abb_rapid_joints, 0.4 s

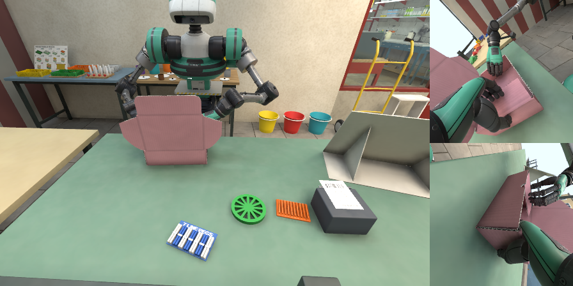R joints 20 43 -30 108 59 -49 -74, 510 -145 799, 60 -4 -80, 1 100 -4, 4, tips 9 41 124, 21 59 123, 4 61 124, -13 62 121, -27 64 109. L joints 38 38 -35 101 81 -73 -47, 469 82 864, 3 -15 -99, -13 98 -15, 48, tips 15 -15 124, 21 -77 125, 4 -80 125, -12 -78 122, -27 -80 109. Torso joints 250. Base. Camera 1207 198 1297, -84 -7 -53, -8 100 1
T_ROB_R: MoveAbsJ [20.5,43.2,-30.3,108.0,59.4,-48.9,-73.9], vmax, fine, tool0;
T_ROB_R: g_MoveTo 4.0;
T_ROB_R: Set_thumb [9.1,40.9,124.0];
T_ROB_R: Set_index [20.7,58.8,123.5];
T_ROB_R: Set_middle [4.0,60.9,123.5];
T_ROB_R: Set_ring [-12.5,61.7,121.4];
T_ROB_R: Set_little [-26.9,64.1,108.9];
T_ROB_L: MoveAbsJ [38.4,37.5,-35.1,101.1,81.4,-72.7,-47.5], vmax, fine, tool0;
T_ROB_L: g_MoveTo 48.2;
T_ROB_L: Set_thumb [15.1,-15.3,124.3];
T_ROB_L: Set_index [20.6,-77.4,125.0];
T_ROB_L: Set_middle [4.0,-79.6,125.4];
T_ROB_L: Set_ring [-12.0,-78.3,121.9];
T_ROB_L: Set_little [-27.4,-80.1,109.1];
Set_torso [250.1];
Set_base [0.0,0.0,0.0];

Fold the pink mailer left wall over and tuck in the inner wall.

T_ROB_R: MoveAbsJ [20.3,42.7,-30.8,106.9,59.3,-48.1,-74.7], vmax, fine, tool0;
T_ROB_R: g_MoveTo 0.0;
T_ROB_R: Set_thumb [16.3,65.9,113.1];
T_ROB_R: Set_index [20.1,49.9,120.5];
T_ROB_R: Set_middle [4.2,57.5,122.5];
T_ROB_R: Set_ring [-12.0,58.3,120.1];
T_ROB_R: Set_little [-26.8,63.7,108.8];
T_ROB_L: MoveAbsJ [35.6,38.0,-32.5,100.8,85.1,-70.7,-50.4], vmax, fine, tool0;
T_ROB_L: g_MoveTo 36.8;
T_ROB_L: Set_thumb [15.5,-24.9,123.3];
T_ROB_L: Set_index [20.6,-73.3,125.0];
T_ROB_L: Set_middle [4.0,-77.4,124.9];
T_ROB_L: Set_ring [-13.0,-73.8,121.9];
T_ROB_L: Set_little [-27.4,-75.6,109.1];
Set_base [0.1,0.1,0.0];
